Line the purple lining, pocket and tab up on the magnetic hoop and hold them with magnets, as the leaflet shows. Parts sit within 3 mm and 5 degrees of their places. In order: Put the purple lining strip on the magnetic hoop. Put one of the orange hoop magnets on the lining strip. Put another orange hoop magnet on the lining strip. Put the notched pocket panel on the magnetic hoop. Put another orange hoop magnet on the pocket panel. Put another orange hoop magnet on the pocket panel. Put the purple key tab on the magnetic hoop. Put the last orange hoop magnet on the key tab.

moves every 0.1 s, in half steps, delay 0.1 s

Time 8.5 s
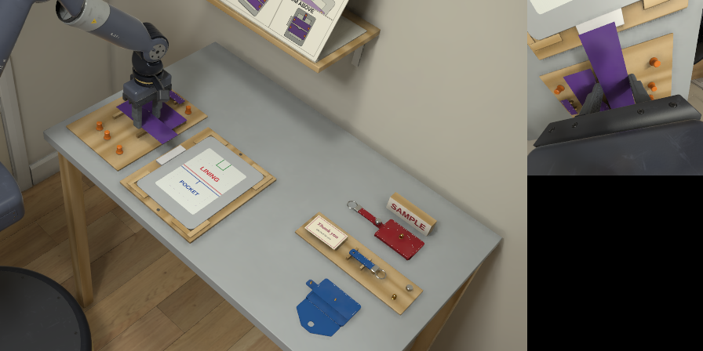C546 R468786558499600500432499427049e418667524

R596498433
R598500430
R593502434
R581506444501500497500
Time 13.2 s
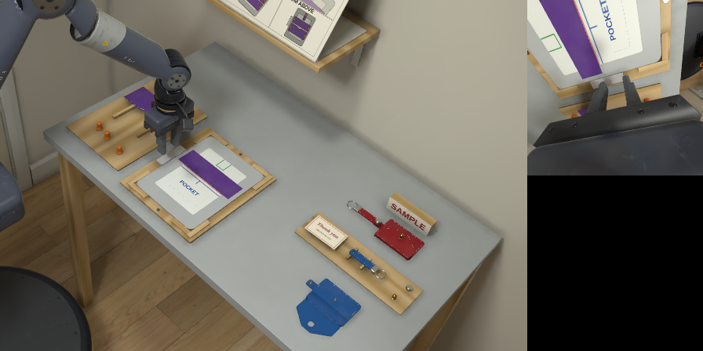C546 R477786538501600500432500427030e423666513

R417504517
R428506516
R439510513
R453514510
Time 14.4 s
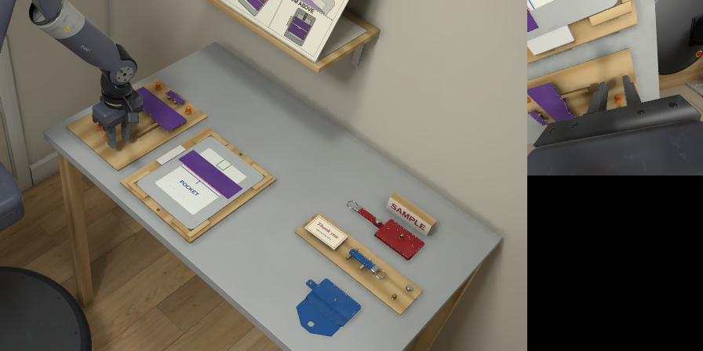C546 R450791545500600500432500427030e412661518

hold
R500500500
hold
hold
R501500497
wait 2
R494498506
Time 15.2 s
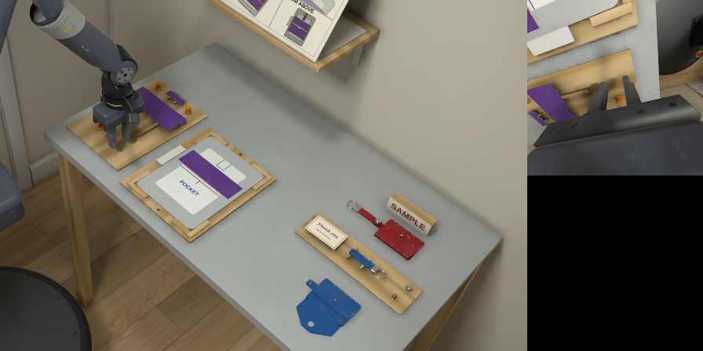C546 R451791545500600500432500427030e413661518

R487500512
R478500524
R471502534
R468504539
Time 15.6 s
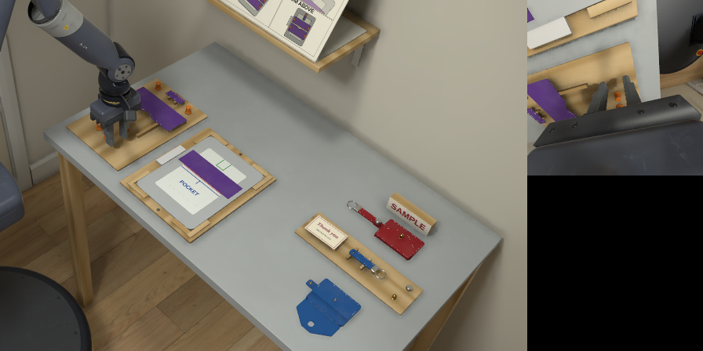C546 R448791548500600500432500427030e411661520

R469508537
R479516525
R491524511
R498520501
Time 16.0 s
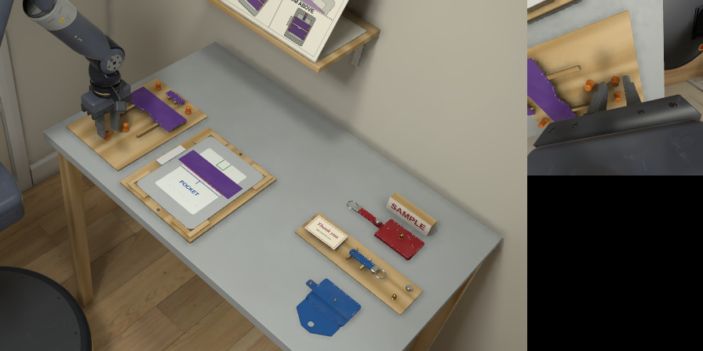C546 R442794555500600500432500427030e410663525

R499512498500500500470
R499506498
hold
hold
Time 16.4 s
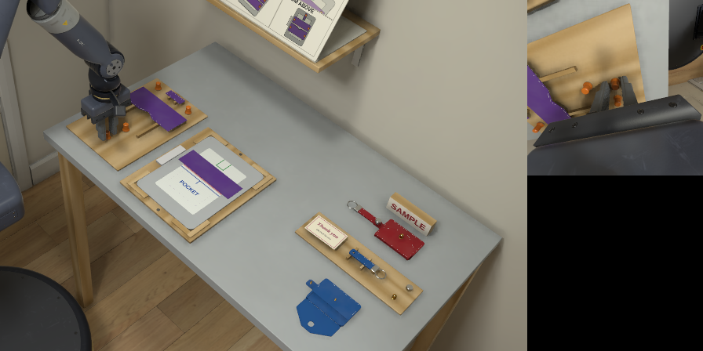C546 R442797556500600500432500427018e411665527

R499500498
hold
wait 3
R500490500
R502478499
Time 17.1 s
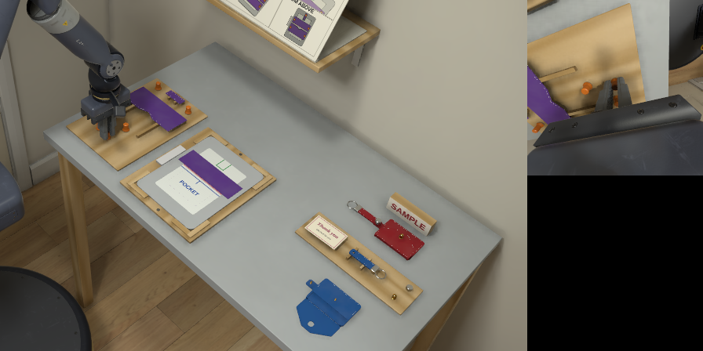C546 R442797556500600500432500427012e411665527

R515462495
R537452491
R568458483
R596470479
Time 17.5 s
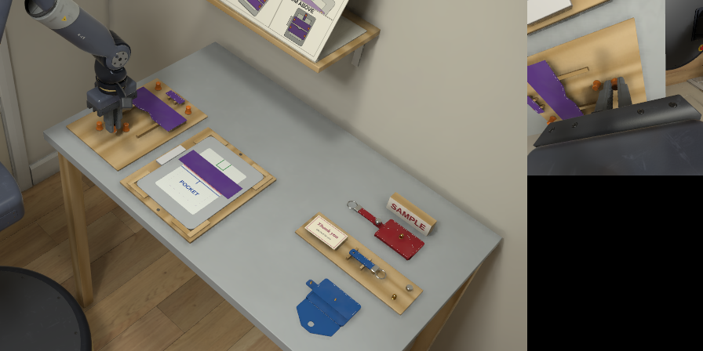C546 R447789555500600500432500427012e409662523

R611484474
R614494475
R607502475
R595506477
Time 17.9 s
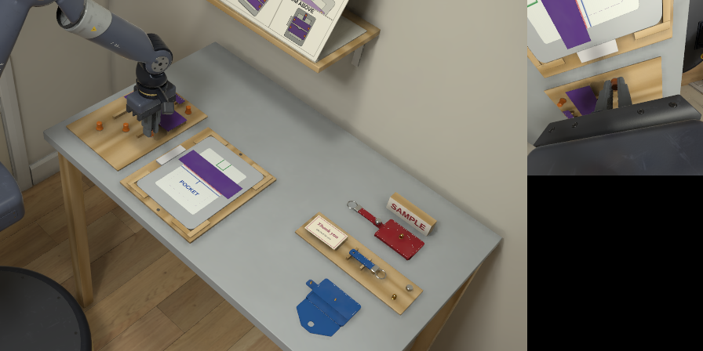C546 R471786549499600500432500427012e419665519

R580508482
R567512486
R551518488
R537522491
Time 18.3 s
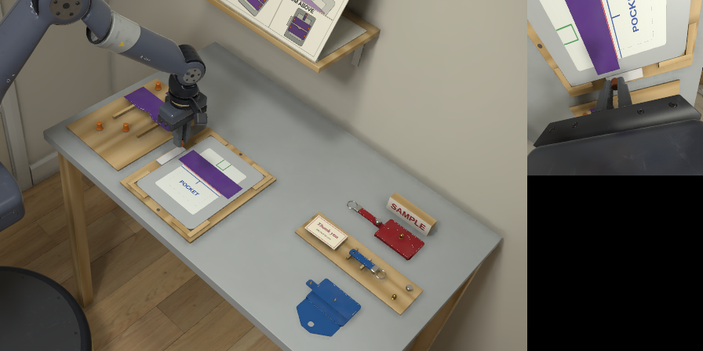C546 R488788545500600500432500427012e430673518

R520518496
R508512498
R501508497
R499506498
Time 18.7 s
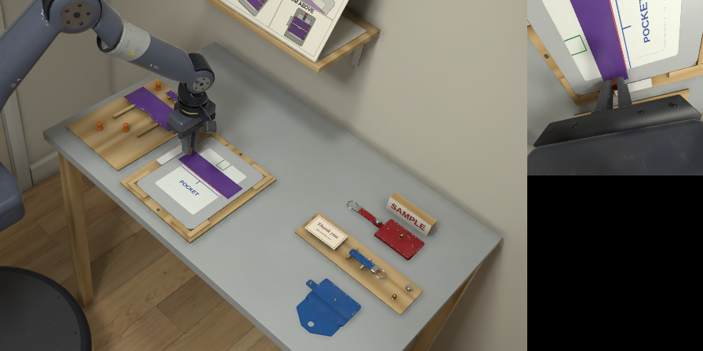C546 R492792544500600500432500427012e434677518

hold
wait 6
R497500499
R499504498
R499506498
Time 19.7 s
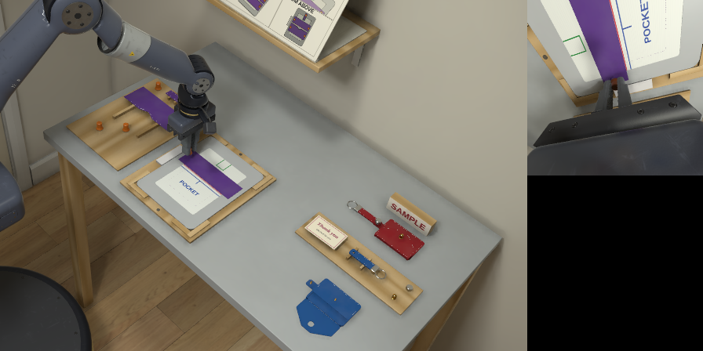C546 R492793544500600500432500427012e435678518

R499506498
R497504499
hold
R500502500
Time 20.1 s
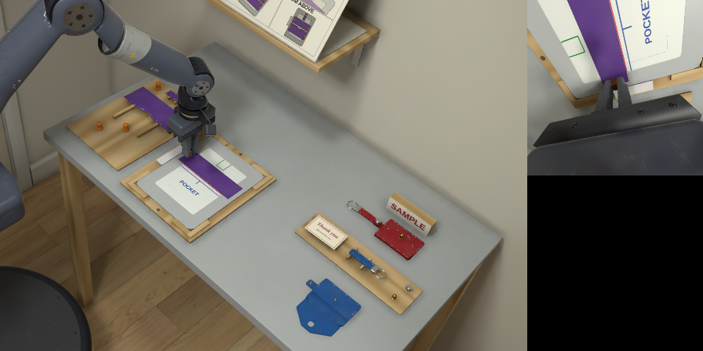C546 R492794544500600500432500427012e435678518

R500502500502500499513
hold
hold
hold
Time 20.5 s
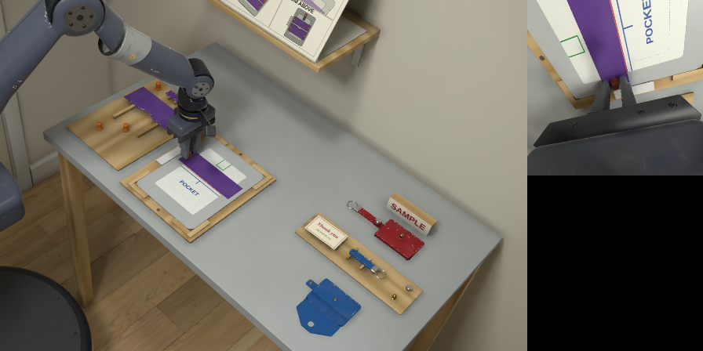C546 R492795544500600501432501427024e435679518

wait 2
R497488499
R494478500
R478470505
R460464512500500500506
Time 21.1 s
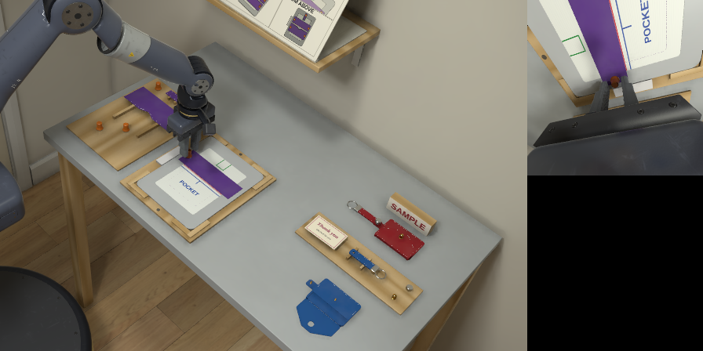C546 R492793544500600501432501427025e434677518

R436466522
R415476528
R399486531
R395492532
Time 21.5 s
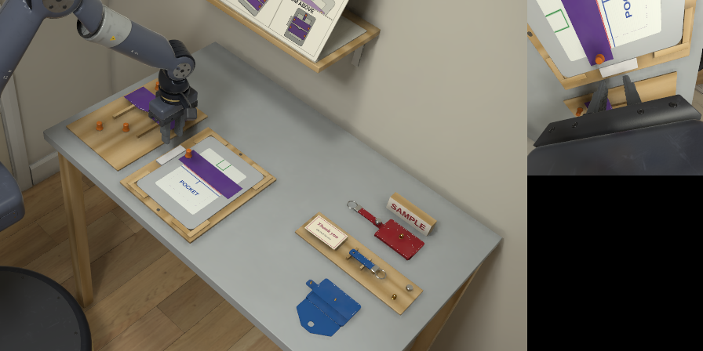C546 R479786549501600501432501427031e424669519

R394496535
R397500534
R408502528
R416504526
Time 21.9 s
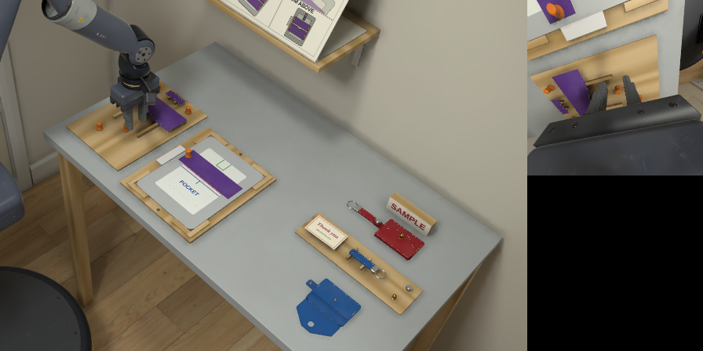C546 R456785557501600500432501427031e412663522

R427508522
R443510518
R456512514
R468516510
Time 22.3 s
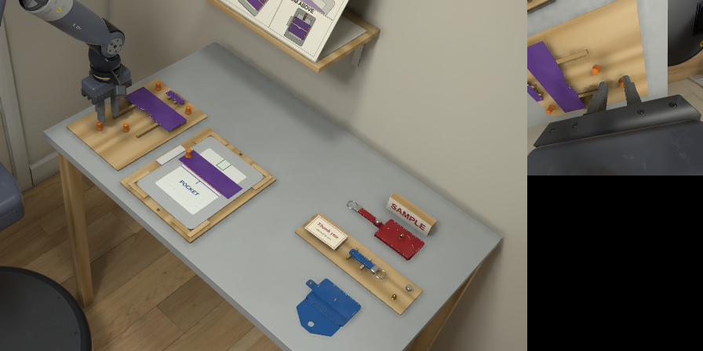C546 R440787562501600500432501427031e405661525

R480516504
R492512502
R497508499
R499504498
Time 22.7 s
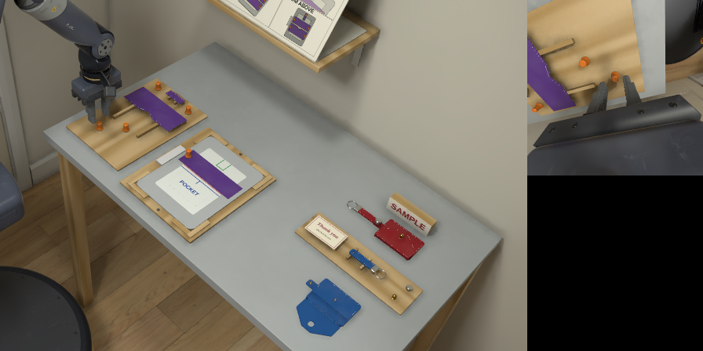C546 R435790564500600501432501427031e405661527

R499502498
hold
hold
hold
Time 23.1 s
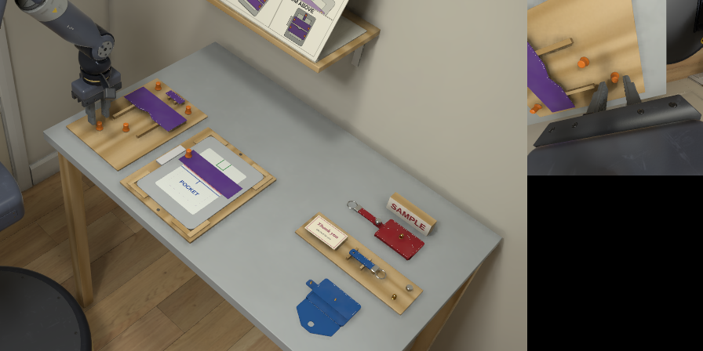C546 R435791564500600501432501427031e405662528

R502506499
R502512499
R501520497
R499522498
R499518498
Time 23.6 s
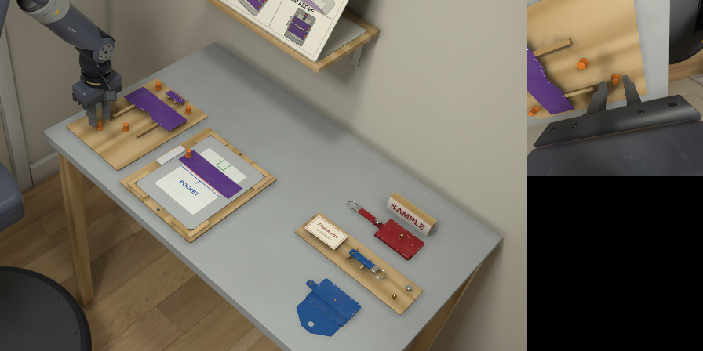C546 R436794564500600501432501427031e406663529

R499510498500500500470
R499506498
hold
hold
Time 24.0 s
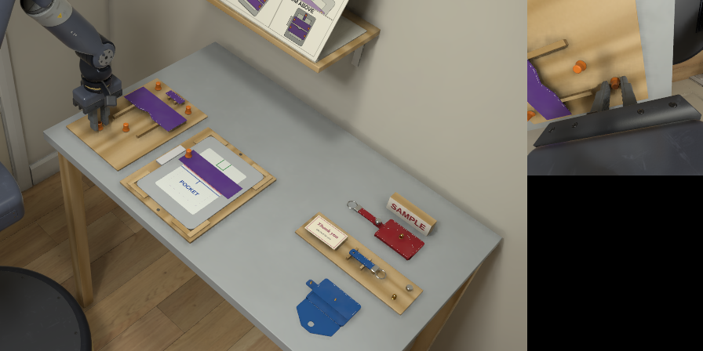C546 R436797564500600501432500427017e408665531

hold
hold
R501490497
R503476497
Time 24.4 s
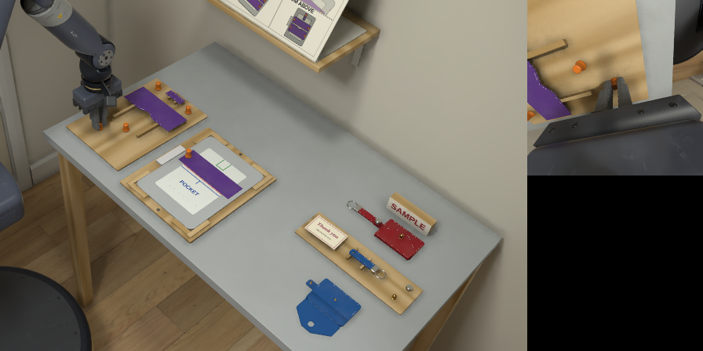C546 R436796564500600501432501427012e408665531

R516460491
R534450481
R563458466
R590470451
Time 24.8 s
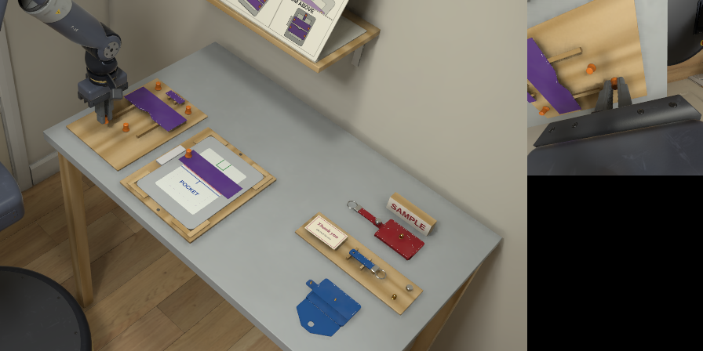C546 R441788561500600501432501427012e406661526

R602486445
R606494442
R609498441
R609500441
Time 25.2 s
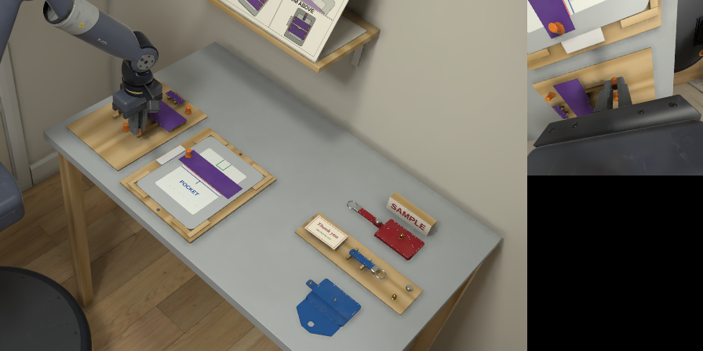C546 R464785549500600501432500427012e415663518

R609500441
R608500444
R608500444
R604500445
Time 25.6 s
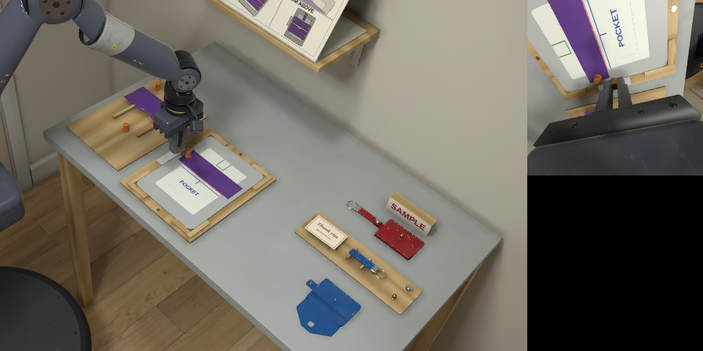C546 R488785536500600501432500427012e428669513

R599502447
R590504451
R577508459
R567512465
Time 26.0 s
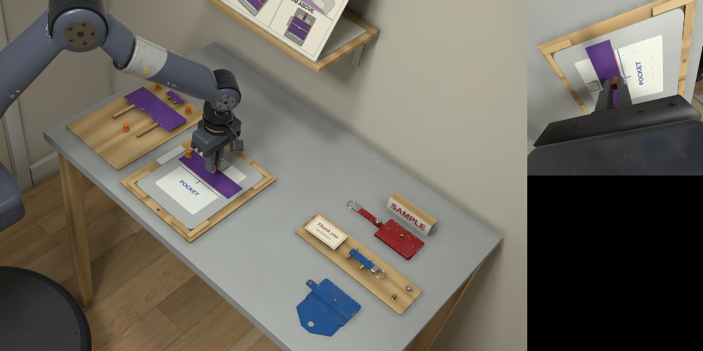C546 R509786524500600500432500427012e439679507

R550518472
R534520481
R518518490
R507514496
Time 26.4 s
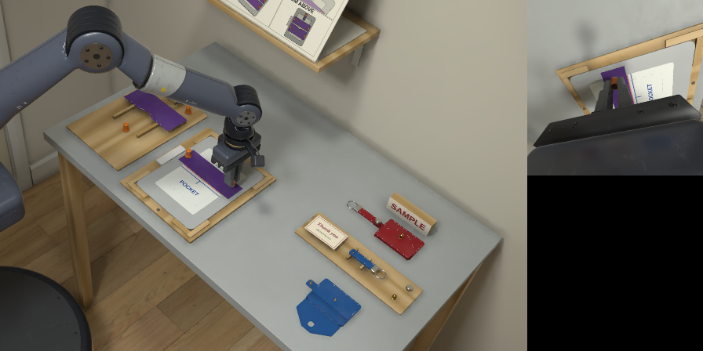C546 R519790519500600500432500427012e447688505

R501508497
R497504499
hold
R498500501
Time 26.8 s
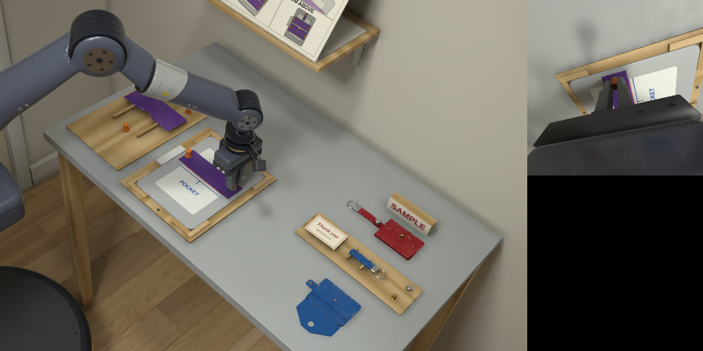C546 R520792519500600500432500427012e448690505

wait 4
R498496501
hold
hold
hold
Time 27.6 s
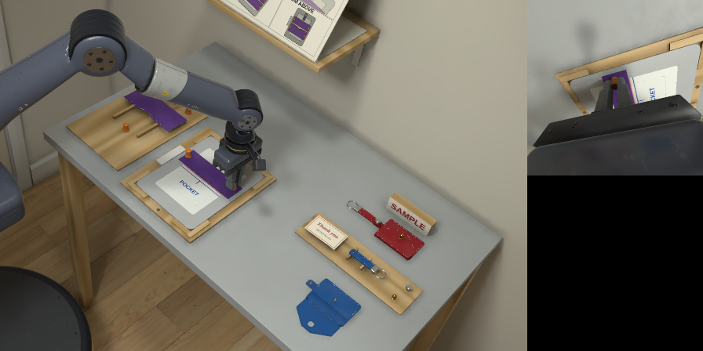C546 R520792519500600500432500427012e448690505

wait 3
R497502499
R497506499
R497508499
R499508498
R499506498
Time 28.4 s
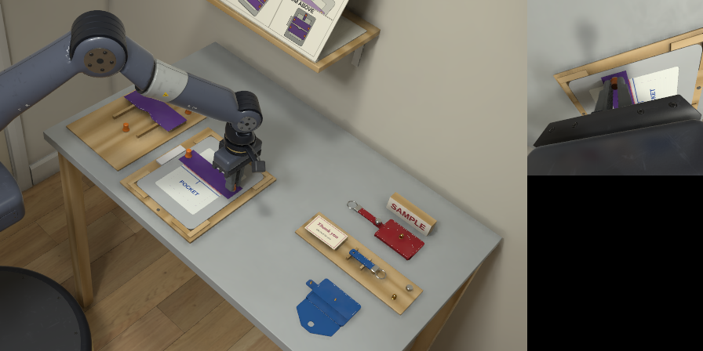C546 R519794519500600500432500427012e449690505

hold
R498500501
R498502501500498500513
hold
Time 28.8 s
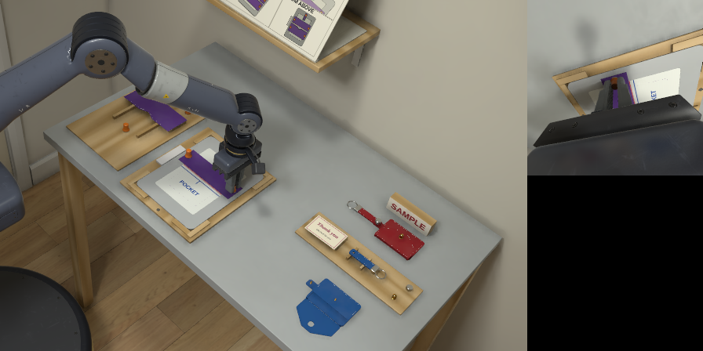C546 R520795519500600500432500427012e449691505

R497498499500500500500
hold
hold
hold
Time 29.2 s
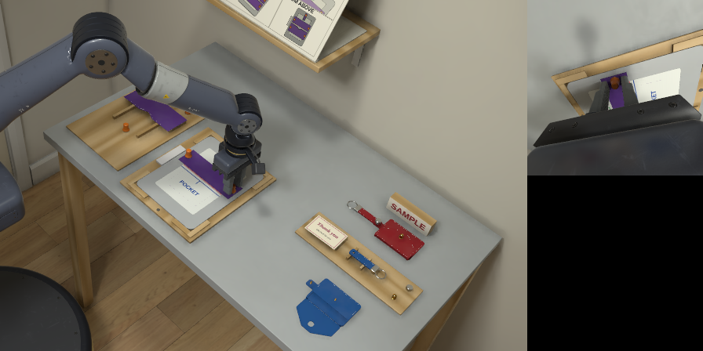C546 R520795519500600500432500426025e449691505

R498488501
R495478504
R483468520
R469462537500500500540
R451464559500500500540
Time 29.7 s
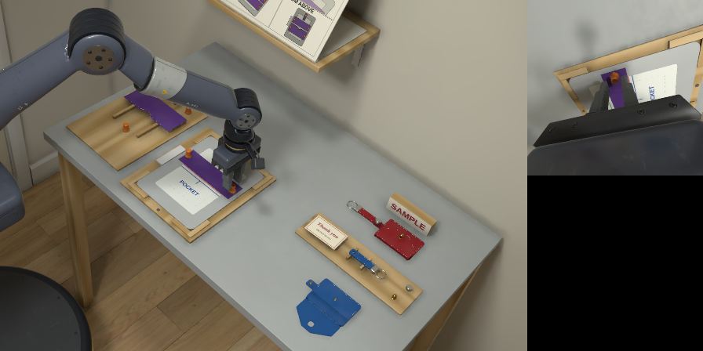C546 R518791521500600500432500426025e447688505

R438476576500500500540
R429486589500500500540
R427494589500500500537
R427498589
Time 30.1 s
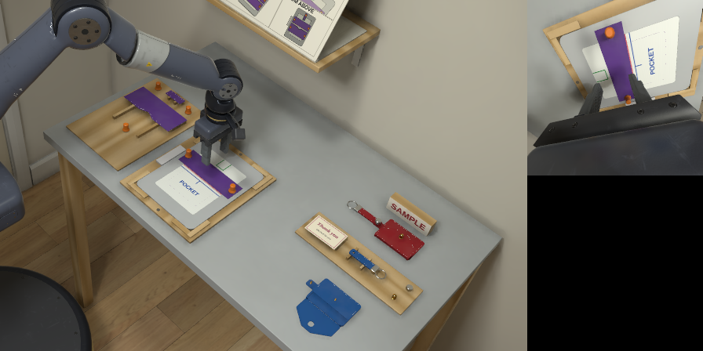C546 R506786537500600500432500426055e439680513

R425498590
R427500589
R428500591
R434500583
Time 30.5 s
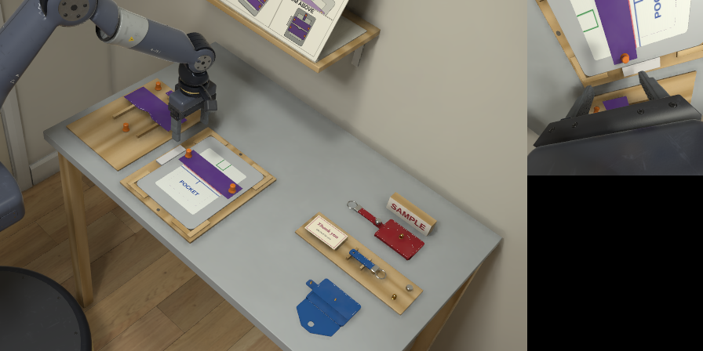C546 R488786560501600500432500426083e429676526

R439504573
R448508562
R459512550
R468516539
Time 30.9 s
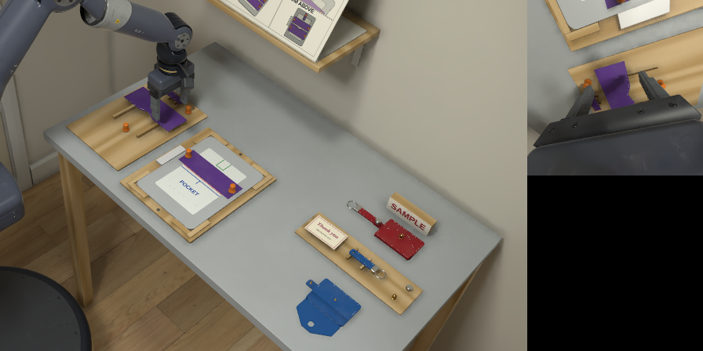C546 R477787574501600500432500426083e424676532

R477518528
R488516514
R495512504
R498508501
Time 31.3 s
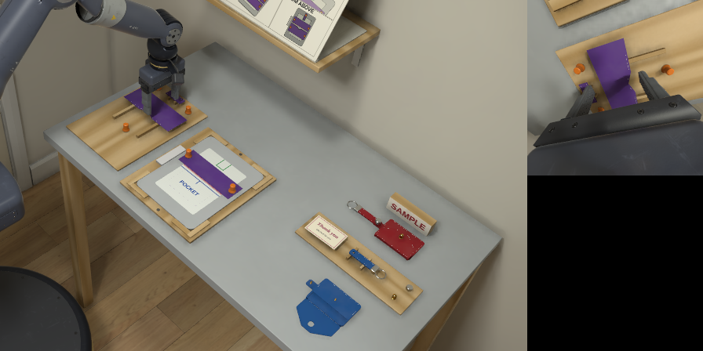C546 R472791581500600500432500426083e423678536

R499504498
R499502498
hold
hold
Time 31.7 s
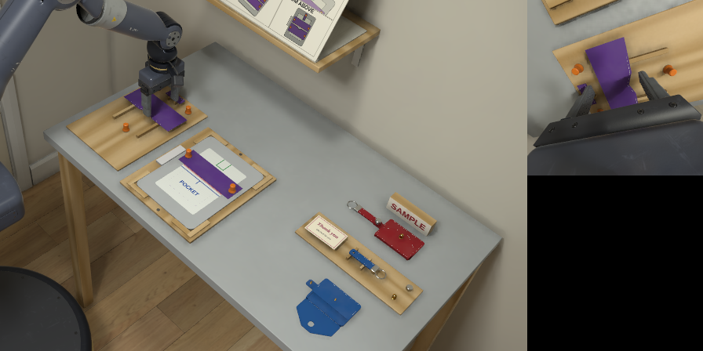C546 R472792581500600500432500426083e424679537

hold
hold
hold
R501498497
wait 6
R497504497
